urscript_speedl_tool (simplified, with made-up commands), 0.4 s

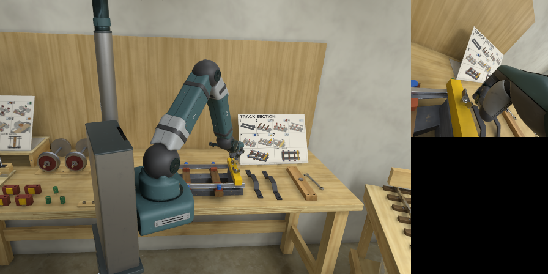R 183 643 1340, 12 94 31, 58 -32 75, 0, tips 21 44 80, 18 47 124, 6 44 75. Base. Camera 781, 1 37 93, 100 -4 0

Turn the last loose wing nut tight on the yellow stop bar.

speedl(in_tool([0.008, -0.062, -0.002, -0.02, -0.01, -0.01]), a=5)
rq_move(255)
set_thumb([0.000, 0.000, 0.000])
set_index([0.000, 0.000, 0.000])
set_middle([0.000, 0.000, 0.000])
set_base([0.000, 0.000, 0.000])
